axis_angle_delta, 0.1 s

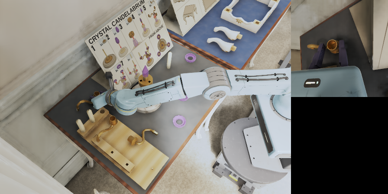R 906 -42 42, 67 -55 -50, -72 -67 -21, 38. Camera 708 526 878, 0 -55 -84, -100 1 -1

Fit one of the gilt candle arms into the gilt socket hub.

position: 0.0 0.0 0.0; rotation: -0.35 -0.27 0.90 0.1; gripper: 0.0
